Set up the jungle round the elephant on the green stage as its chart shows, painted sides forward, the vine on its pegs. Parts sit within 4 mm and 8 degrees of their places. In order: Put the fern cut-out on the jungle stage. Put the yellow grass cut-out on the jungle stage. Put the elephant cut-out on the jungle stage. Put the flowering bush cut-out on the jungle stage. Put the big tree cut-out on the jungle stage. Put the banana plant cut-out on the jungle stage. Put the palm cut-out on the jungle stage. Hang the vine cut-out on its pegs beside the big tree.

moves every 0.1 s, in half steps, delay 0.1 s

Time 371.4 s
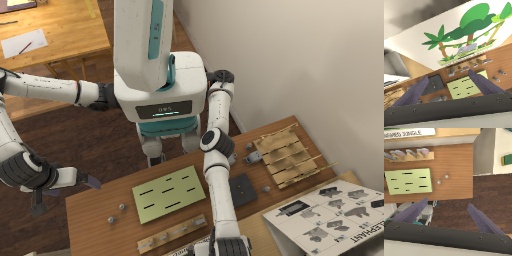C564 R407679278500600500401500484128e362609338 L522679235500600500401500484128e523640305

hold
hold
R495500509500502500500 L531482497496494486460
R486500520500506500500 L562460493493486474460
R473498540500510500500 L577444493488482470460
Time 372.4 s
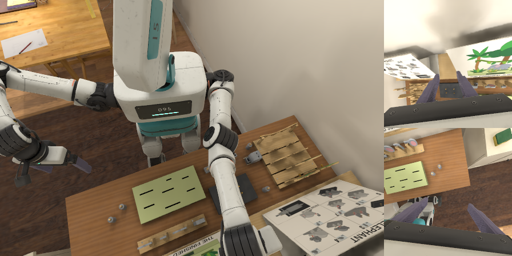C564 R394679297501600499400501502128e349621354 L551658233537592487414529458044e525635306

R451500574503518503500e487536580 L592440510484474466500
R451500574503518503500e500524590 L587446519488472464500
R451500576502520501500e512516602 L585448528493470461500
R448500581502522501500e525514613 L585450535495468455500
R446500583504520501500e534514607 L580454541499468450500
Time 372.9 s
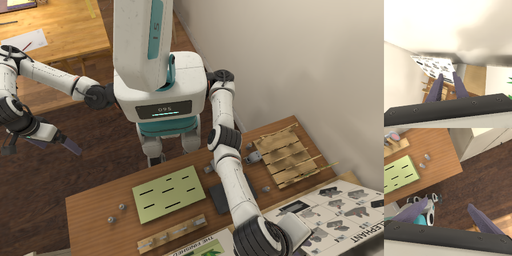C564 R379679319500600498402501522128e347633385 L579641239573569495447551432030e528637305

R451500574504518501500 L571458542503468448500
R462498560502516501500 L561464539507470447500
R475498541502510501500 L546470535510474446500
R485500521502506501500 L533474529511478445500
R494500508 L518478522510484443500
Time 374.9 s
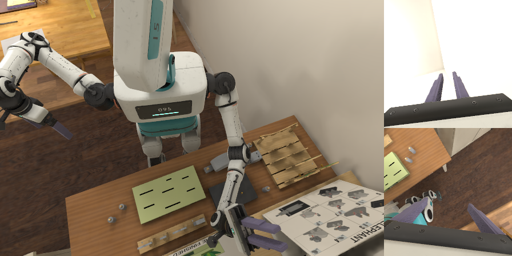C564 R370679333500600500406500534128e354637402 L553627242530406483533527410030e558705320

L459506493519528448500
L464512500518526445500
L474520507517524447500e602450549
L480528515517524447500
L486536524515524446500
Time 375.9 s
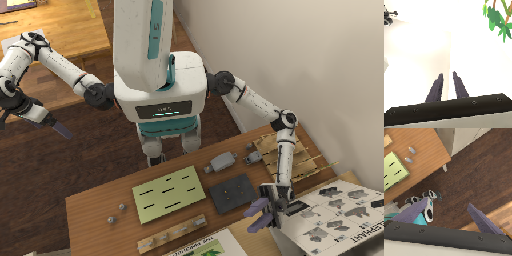C564 R370679333500600500406500534128e354637402 L543646252427441465520530407030e603681348

L533576568512522443500
L539576573512520443500
L548576575512520443500
L554576577515518443500
L560574579515516443500
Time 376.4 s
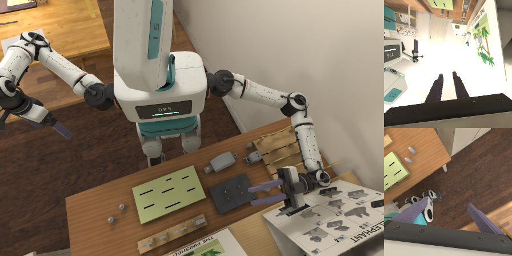C564 R370679333500600500406500534128e354637402 L554667272403492477519532407030e610669361

L564570580514516442500
L567568580512514440500
L567568580511512439500
L568568581509508438500
L571566581506506438500
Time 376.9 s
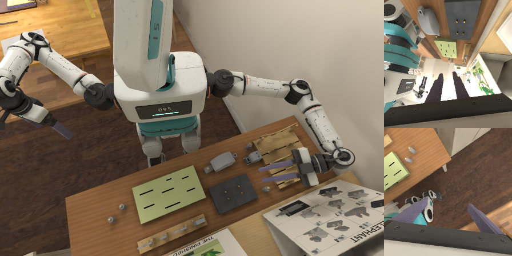C564 R370679333500600500406500534128e354637402 L574689296416553490530530409030e613660376

L571564581502504440500
L570564579499502440500
L570564579495500439500
L571564578492500443500e482496599
L569564576490500446500e472500601
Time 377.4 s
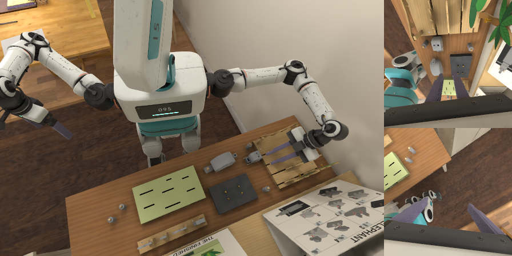C564 R370679333500600500406500534128e354637402 L592705317453588489540510409030e611657394

L566564574488498452500e460496607
L563560571488498454500e452492605
L561556567488500457500e446494595
L559552560488500464500e445496581
L553546553490500471500e449498567
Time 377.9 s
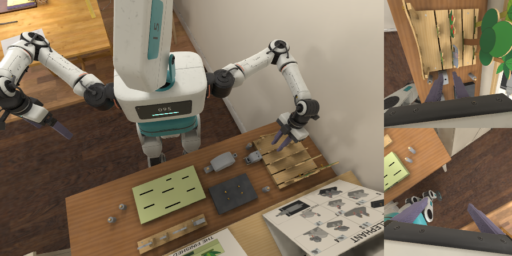C564 R370679333500600500406500534128e354637402 L610722336495597478540481410030e599656423

L542538544493500477500
L530526532495502483500
L517514517498500490500
L506504505
hold
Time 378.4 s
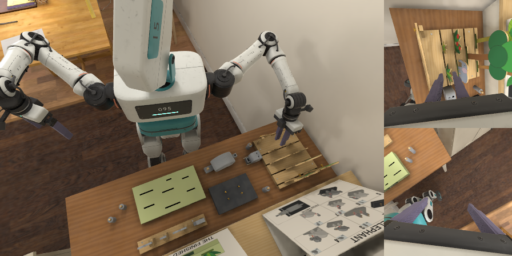C564 R370679333500600500406500534128e354637402 L618730345511595472535470411030e589656435

L500500500
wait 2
L500500497504500501500
L499502494509500502500
L498504490516502505500
L497504485524500509500
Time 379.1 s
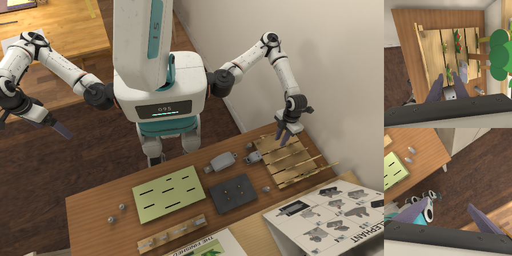C564 R370679333500600500406500534128e354637402 L618730344509597477536475410030e591655433

L495504481528500513500
L495504481530500511500
L494504485525500510500
L495508491519500508500
R500500500 L499516494510500503500
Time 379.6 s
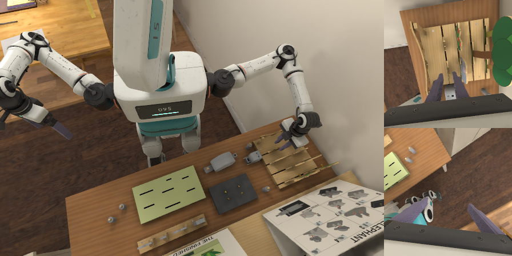C564 R370679333500600500406500534128e354637402 L617731340499600501537502407030e605654414

L500530497504500501500
L498548499
L500560500e505510491
L500550503e502508494
L499532502498500499470
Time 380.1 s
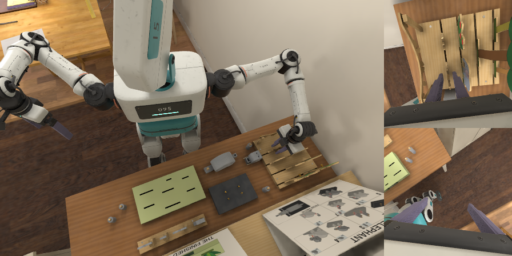C564 R370679333500600500406500534128e354637402 L617743339498600505537506407030e607656408

L499518502
L500508500
L500502500
hold
hold
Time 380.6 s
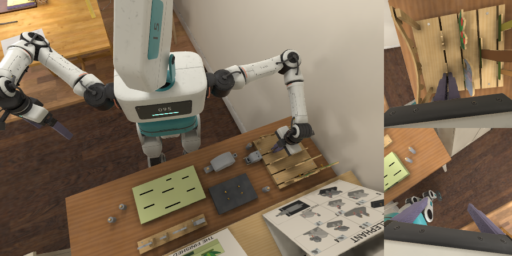C564 R370679333500600500406500534128e354637402 L617746340498600505537505407005e608656407

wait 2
R500496500 L500496500
R500484500e502482501 L500484500e500486500
R500474500e502470501 L500474500e501472498
R500474500e502470501 L500474500e501470498
R500486500e500484500 L500486500e501484498
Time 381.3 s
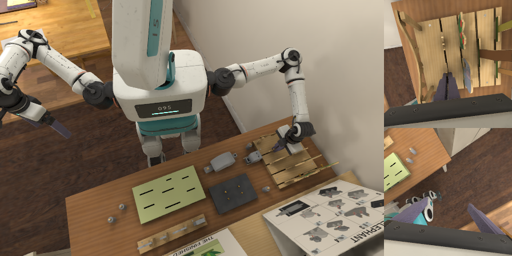C564 R370675333500600500406500534128e354632402 L617742340498600505537505407005e608651407

hold
hold
hold
hold
L500486500
L501468498
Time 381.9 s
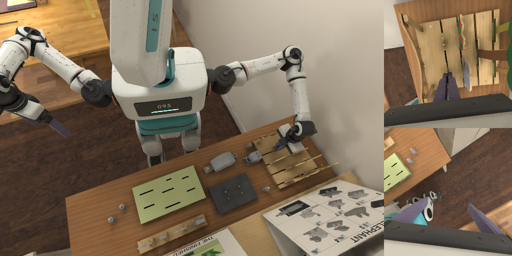C564 R370674333500600500406500534128e354632402 L617741339498600505537505407005e607651407

L500444497
L498422496
L492408491
L477410481
L448438463500502503500
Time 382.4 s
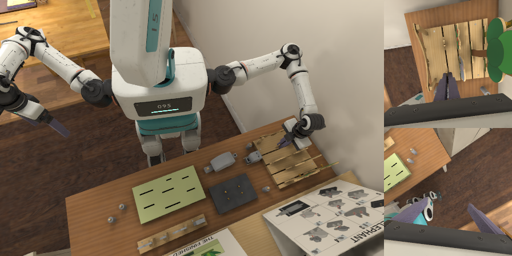C564 R370674333500600500406500534128e354632402 L616724338499600504537504407005e607650409

L423470449
L409490444499500504500
L405498446
L402500449496500505500
L401500454496500505500
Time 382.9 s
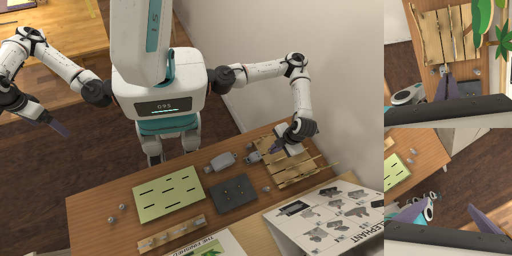C564 R370674333500600500406500534128e354632402 L596715325497600504536505407005e611652397

L400500458496500505500
L399500460
L398500464497500503500
L397498468496500505500e497506418
L396498470496500505500e489500412
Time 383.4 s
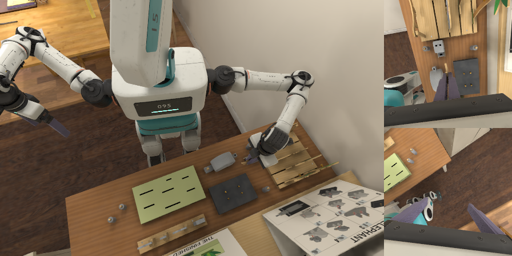C564 R370674333500600500406500534128e354632402 L568715314494600501536503407005e613655375

L395500474496500505500e482502408
L394500479
L393498480497500503500
L394500482496500505500
L394500484
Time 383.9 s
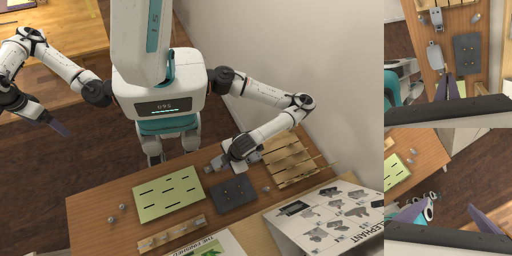C564 R370674333500600500406500534128e354632402 L538715307492600499536502407005e606656348

L392500490497500503500
L394500492496500505500e434498416
L400500494
L413498497497500503500
L437500498497500503500
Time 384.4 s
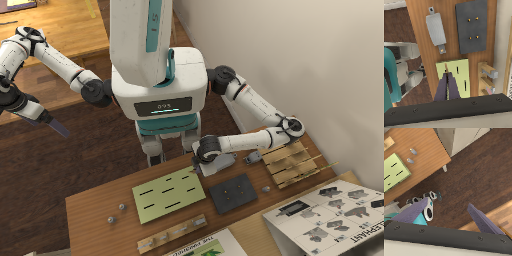C564 R370674333500600500406500534128e354632402 L509715304490599497536500407005e589657323

L463500498
L484500500
L494500501
hold
hold
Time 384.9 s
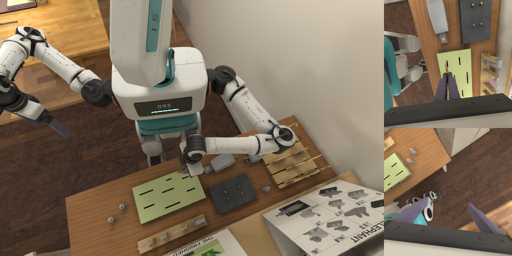C564 R370674333500600500406500534128e354632402 L500715303488599495536500407005e581657317

hold
L500512500
L500528500
L500552500
L500572500
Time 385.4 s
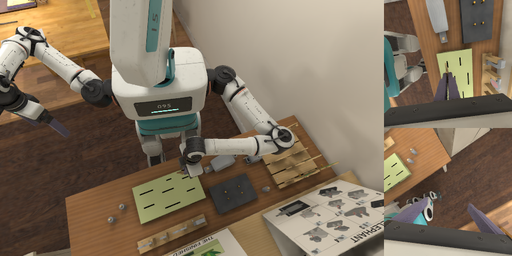C564 R370674333500600500406500534128e354632402 L499719303488599495536500407005e581659317

L497582500
L497580500
L500558500
L500532500
L500516500
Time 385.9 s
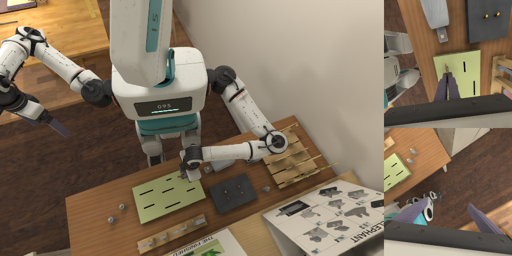C564 R370674333500600500406500534128e354632402 L499738303488599496536500407005e581670319

hold
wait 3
L500502500
L503506500
L504508501
L506506502
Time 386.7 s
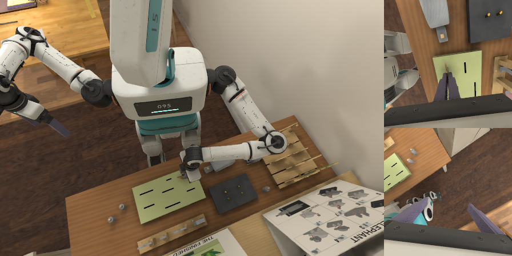C564 R370674333500600500406500534128e354632402 L499740304488599495536500407005e581671319

L503506503501498498500
L500508500502498494500
L500510500503500493500
L498510499505500491500
L498510499503500490500
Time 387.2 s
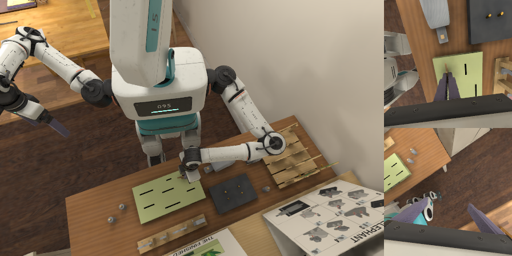C564 R370674333500600500406500534128e354632402 L500742304491600497536500407005e580672318

L498510499503500490500
L498510499503500493500
L498512499502500494500
L498510499
L500506500
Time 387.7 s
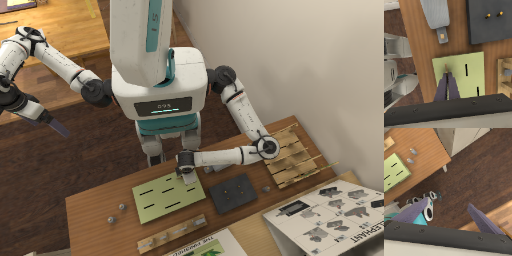C564 R370674333500600500406500534128e354632402 L499745303499600500537500407005e574672314

L500500500500500500500
hold
hold
L500500500500500500510
L500500500500500500507
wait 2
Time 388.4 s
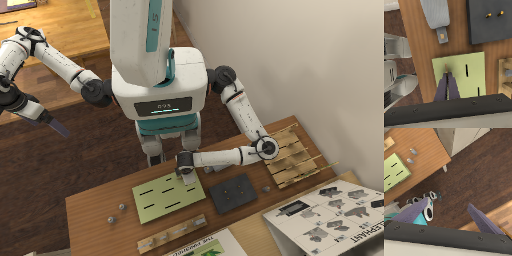C564 R370674333500600500406500534128e354632402 L499745303500600500537500407011e573673314

L498498499
L498486499
L500470500
L502446501e503464493
L507424501500500500518
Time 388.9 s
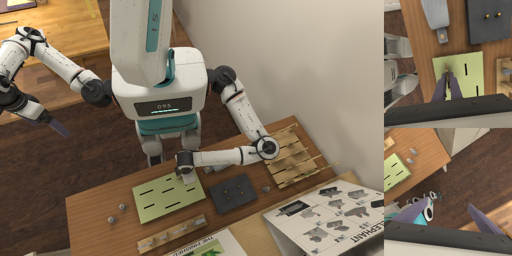C564 R370674333500600500406500534128e354632402 L499742303500600500537500407012e573671314

L524414502
L549422503
L577452506
L596482508
L604496512
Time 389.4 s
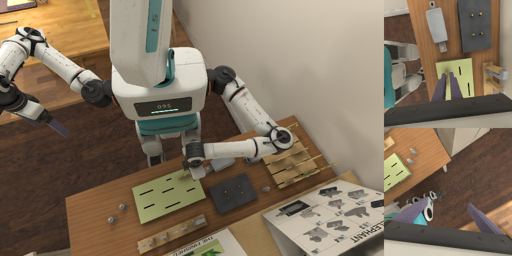C564 R370674333500600500406500534128e354632402 L509723304499600500537500407012e584660319

L605500513
L606502516
L603502519
L602500523500500497500
L602500526
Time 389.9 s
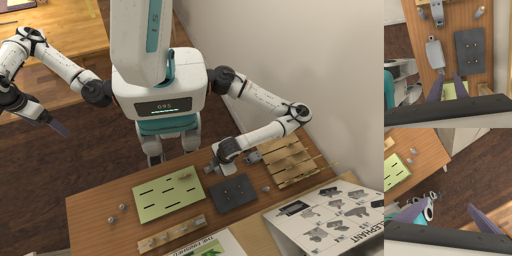C564 R370674333500600500406500534128e354632402 L538722308499600500537500407030e605659345

L601502528
L600502532500500497500
L600500535495500496500
L598500538491500495500
L597500542491500495500
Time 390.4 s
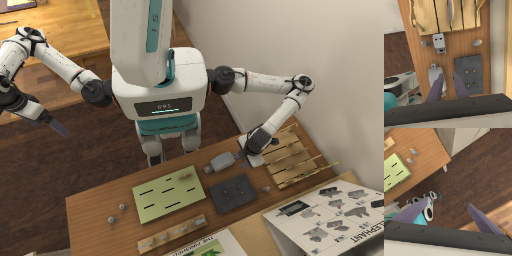C564 R370674333500600500406500534128e354632402 L566722316500600498536498407030e613656377

L596502544491500495500
L593502547491500495500e471484615
L591500553491500495500e461492612
L589500556491500495500e454490602
L587502557491500495500e450492591
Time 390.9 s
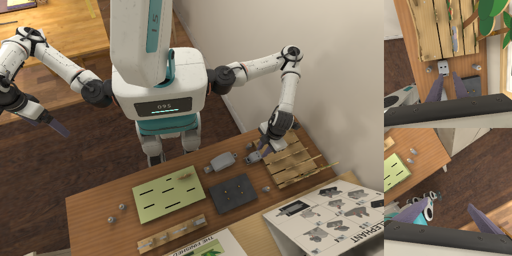C564 R370674333500600500406500534128e354632402 L593723329504599488536488408030e606651411

L589502556489500494500
L588504553489500494500
L591506550491500495500
L594508545491500495500e470508535
L597510542491500495500e480516522
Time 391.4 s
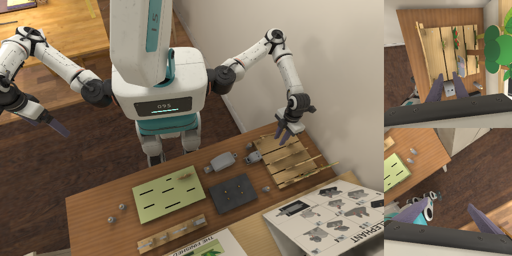C564 R370674333500600500406500534128e354632402 L617724345508597478535477409030e593649431

L592516536491500495500e489516514
L577534529e501516498
L558550521e510510490
L534542512500500497500
L518526507
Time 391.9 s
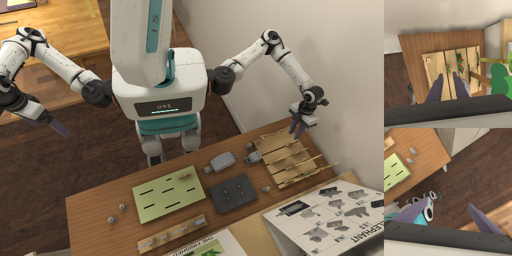C564 R370674333500600500406500534128e354632402 L640732354510596473535471411030e591653433

L507514503
hold
hold
hold
hold
L500500497504498501500
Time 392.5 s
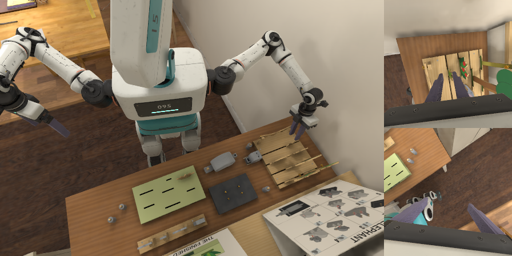C564 R370674333500600500406500534128e354632402 L642735355511595472534470411030e591654433

L499502492509498505500
L498504486518500507500
L500504484525500510500
L499504482530500511500
L497504482531500512500
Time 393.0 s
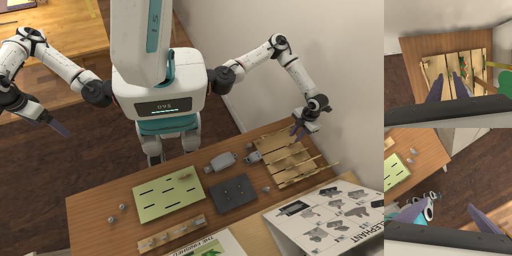C564 R370674333500600500406500534128e354632402 L642736352505599488536487408030e601651420

L496504486525500510500
L498508493518500507500
L500526497
L500542497
L498542499
